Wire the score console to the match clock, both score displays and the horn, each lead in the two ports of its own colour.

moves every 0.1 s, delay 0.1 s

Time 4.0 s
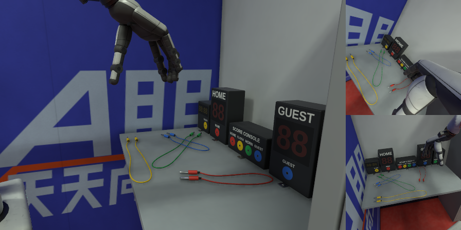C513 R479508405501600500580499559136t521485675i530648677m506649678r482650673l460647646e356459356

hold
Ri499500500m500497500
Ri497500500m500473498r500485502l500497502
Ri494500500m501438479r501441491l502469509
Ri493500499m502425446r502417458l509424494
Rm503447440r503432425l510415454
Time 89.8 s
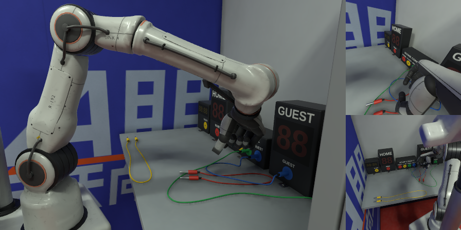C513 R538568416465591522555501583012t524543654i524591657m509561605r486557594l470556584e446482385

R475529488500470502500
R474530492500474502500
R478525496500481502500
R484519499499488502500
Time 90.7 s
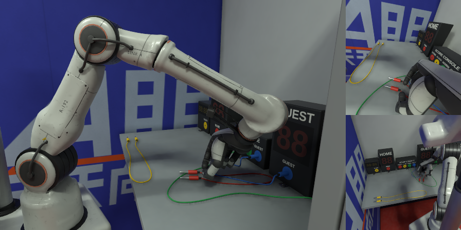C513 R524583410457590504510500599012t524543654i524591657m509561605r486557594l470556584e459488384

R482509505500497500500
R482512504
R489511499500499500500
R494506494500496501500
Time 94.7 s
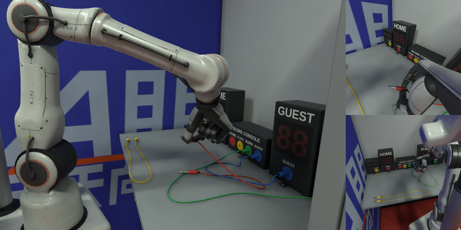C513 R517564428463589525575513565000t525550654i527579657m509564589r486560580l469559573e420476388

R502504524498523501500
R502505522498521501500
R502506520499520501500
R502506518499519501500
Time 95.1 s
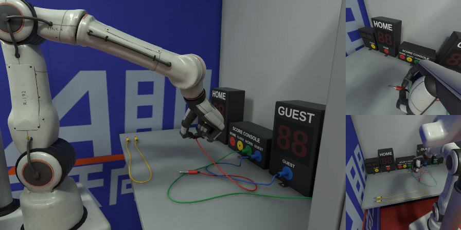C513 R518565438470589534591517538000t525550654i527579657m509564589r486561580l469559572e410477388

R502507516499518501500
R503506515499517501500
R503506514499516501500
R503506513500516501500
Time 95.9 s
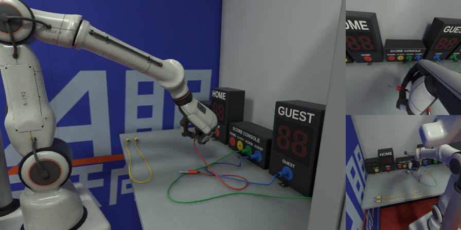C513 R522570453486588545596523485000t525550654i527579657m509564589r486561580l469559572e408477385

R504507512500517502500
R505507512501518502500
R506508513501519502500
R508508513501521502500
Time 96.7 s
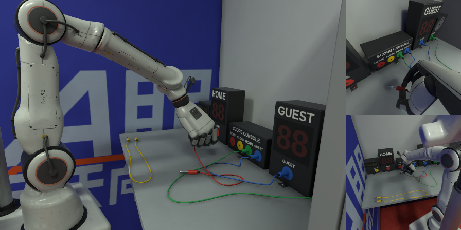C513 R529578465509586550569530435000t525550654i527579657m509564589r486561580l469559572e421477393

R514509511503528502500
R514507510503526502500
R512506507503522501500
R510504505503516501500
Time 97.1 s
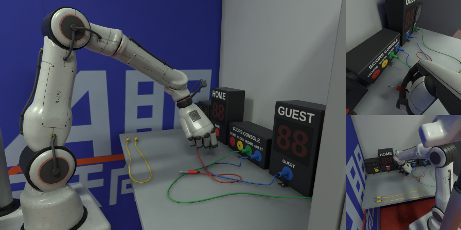C513 R536581469526585546536536414000t525550654i527579657m509564589r486561580l469559572e432479403

R508501502502509500500
R506499501
R503499500t501507497i500495498r499500499
R501499500500499500500t501504498i500497499
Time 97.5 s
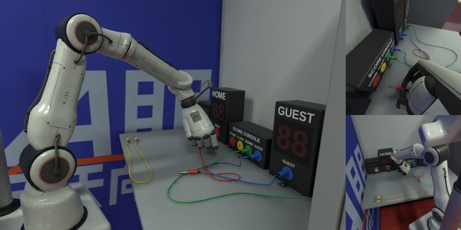C513 R540582471533584543522538410000t525550654i527579657m509564589r486561580l469559572e437481408

Ri500498499m500500501r500500501l501500501
Rm500500502l501499502
Ri500497498r500499502
Rm500500502
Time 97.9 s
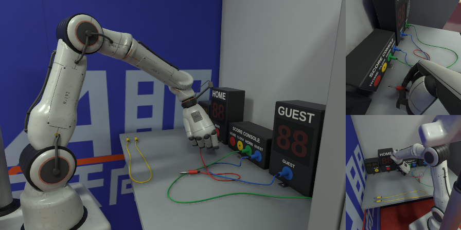C513 R541582471532584544522538410000t525550654i526580657m509564590r486561580l469559573e437481408

hold
R500499498
hold
hold
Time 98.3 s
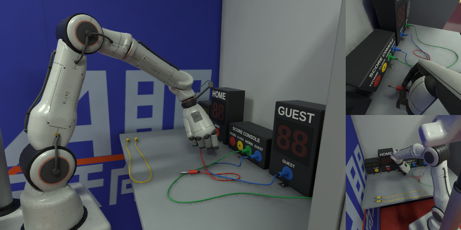C513 R541582471532584544523538410000t525551654i526580657m509563592r486560582l469558574e437481408

hold
R508499502500504501500
R517500505500507501500
R521501506500506501500t500503499i501496498l501500501
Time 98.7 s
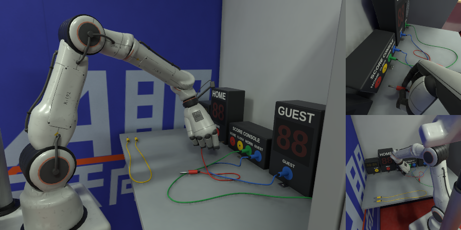C513 R543582472533584542519538410000t525551654i526580657m509563592r486560582l469558574e438482409

R519500505t500504498i501495498m500500499l501500500
R514498503t500505498i501494498m500500498r500501499
R509499502t500506498i501494497r500501498l500501499
R506499501t500504498i501496498l500501499
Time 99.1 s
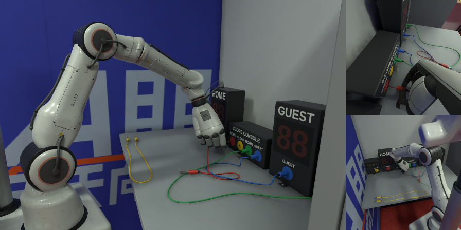C513 R550583474534585541515538409000t525550654i526579657m509563591r486560582l469558574e445485414

R505499501t500503499
R503499500m500500501r500500501l501500501
Rm500500502l501499501
Rr500499501
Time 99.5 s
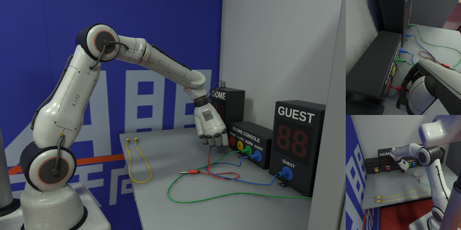C513 R553583474534585541515538409000t525550655i526579657m509563591r486561581l469559573e446486415

hold
Rt500505498m500500501r500499501l501500501
R502498501t500509496i501492496
R504498502t501512494i502489494m500500499r500501500
R504499501m500500498r499501498l500501499
R503499500t501512494i502488494r499501497l500501498
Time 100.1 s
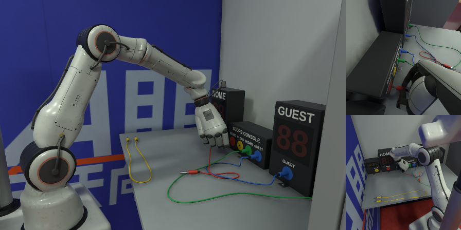C513 R554582475534584541515538409000t525551654i526579657m509563592r486560583l470558575e447487415

R503498500m500501498
R504498500t502515493i502486493
R505499501t503517492i503484492r500501499
R506499501t503520490i504482490
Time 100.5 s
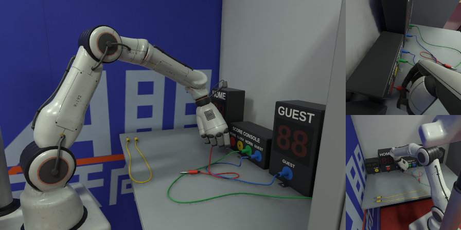C513 R555582475534584541515538409000t524551654i526578656m509564590r485561580l469559573e448487416

R507499501t503522488i504480488
R508498501t504525486i505478486
R510498502i505477485
R511499503t505525486
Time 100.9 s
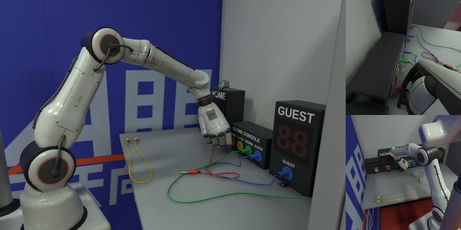C513 R557582476534585541515538409000t523551654i526578656m509564589r486561580l469559573e449488417

R512499503
R512498503
R512498503
R512498503
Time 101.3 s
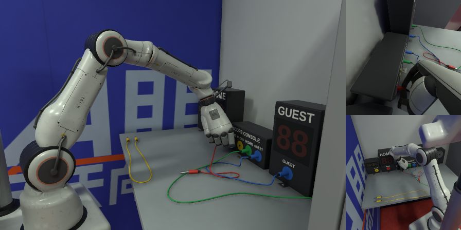C513 R559582477534585541515538409000t522552654i526578657m509564589r486561580l469559573e452490418

R512499503
R512499503
hold
hold
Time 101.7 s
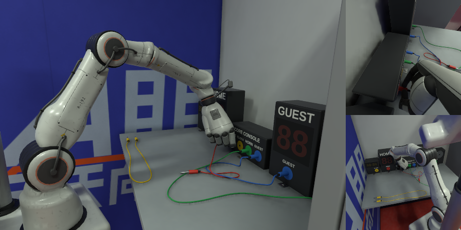C513 R560582477534584541515538409000t518553653i526579657m509564589r486561580l469559573e452490419

hold
R506499501
R502499499
R498499499
R496499498
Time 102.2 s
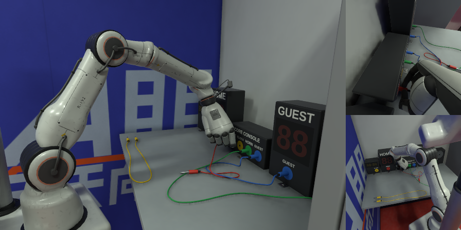C513 R560582477535584541515538409000t519552653i526579657m509564589r486561580l469559573e452490418

R497499498
hold
R498499498
hold
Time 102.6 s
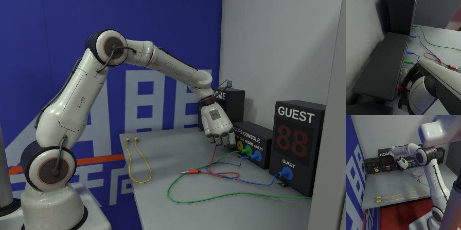C513 R560582477534584541516538409000t520552654i526578657m509564589r486561580l469559573e451489418

Rt505519491i503482489
R499499499t502507497i501493497
Rt499499500i499500500
R499498499t500498500i499501500
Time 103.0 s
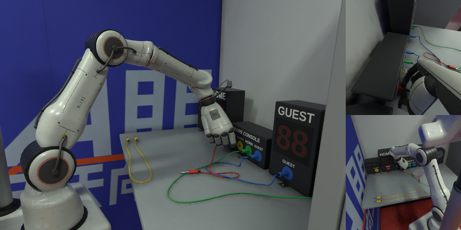C513 R560582477534584541515538409000t520552654i527579657m509564589r486561580l469559573e451489418

R497498499t500498500i499502500
R495495498t500498499i499502499
R493493498499499500500t501495500i499507499m500499502r500499502l500499502
R493491497499493500500t502491500i498512498m500499508r500500505l500500504
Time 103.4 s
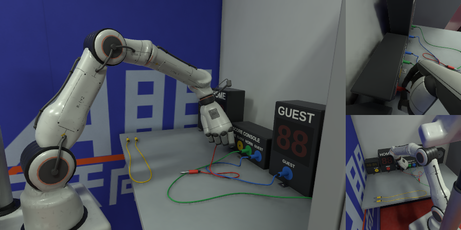C513 R559581476534584541516538409003t520549654i526582657m509564589r486561580l469559573e450489417

R493491496498485499500t503494501i499510500m500497511r500497508l500499505
R491488492497478498500i499504500m500498510r500499504l502496505
R489486490497472498500t502500500m500500507r500496506l501497506
R489484488497469498500i500499500m500501504r500498505l501499505
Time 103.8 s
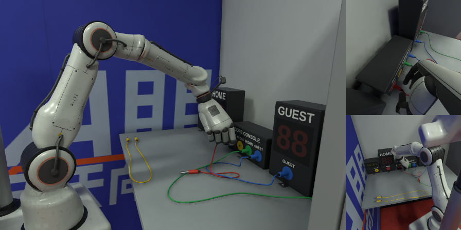C513 R555578475527585544534535413013t523542655i524592656m509561601r486559587l469557578e445485412

R489484486497468497500l500501504
R489485485497469497500m500500502r500500503l501500503
R490486485498470497500
R492488485498473497500
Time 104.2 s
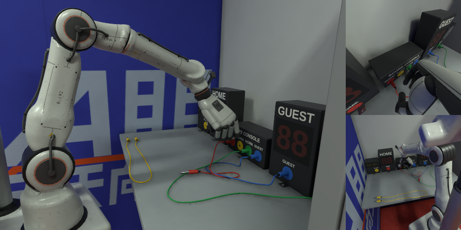C513 R550572470508587548572529437013t524542654i524592657m509562605r486557592l469556584e435480402

R494490485499476497500
R495491485499478497500
R495492485499480497500
R495494486500481497500
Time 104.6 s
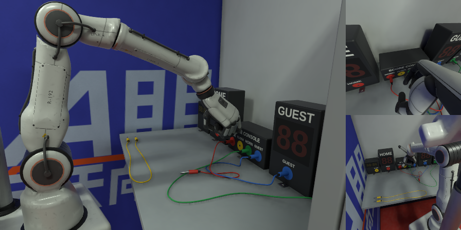C513 R546567463493589546593523471013t524542654i524592657m509562605r486557594l470555585e429478395

R496495486500481498500
R496495486500482498500
R497495486501482498500
R496496485501482498500
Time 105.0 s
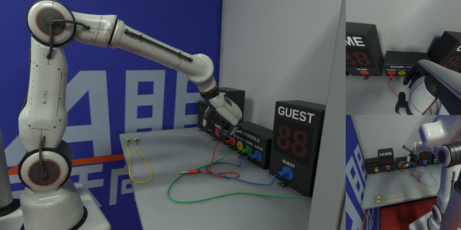C513 R543565457484589542598519497013t524542654i524592657m509562605r486557594l470555585e427477393

R497496484501482497500
R496497483501481497500
R496498482501479498500
R496499480501478498500
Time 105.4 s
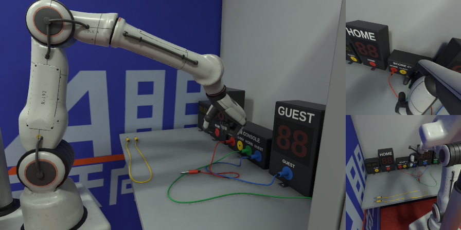C513 R542564450476590537596515525013t524542654i524592657m509562605r486557594l470555585e429477392

R496500478501477498500
R495501477502476498500
R494503475503475498500
R493507472503473498500
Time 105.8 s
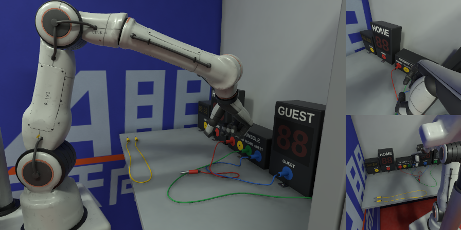C513 R539564440468590529582510557013t524542654i524592657m509562605r486557594l470555585e435478390

R491511471503471499500
R488516471503470499500
R484522472503470500500
R479529478503471500500
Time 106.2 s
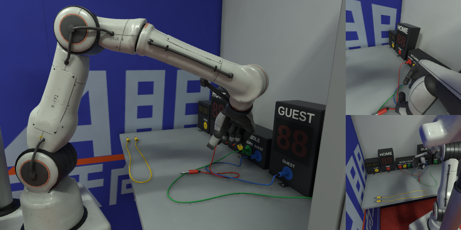C513 R535569428462591518551504586013t524542654i524592657m509562605r486557594l470555585e446482388

R476534484503473501500
R478529492501480501500
R484520498500487501500
R490510500
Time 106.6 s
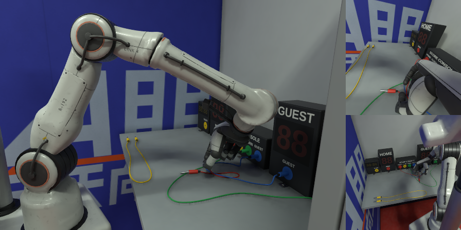C513 R526582422459591508520500598013t524542654i524592657m509562605r486557594l470555585e456486387

hold
R499499500500500501500
hold
hold
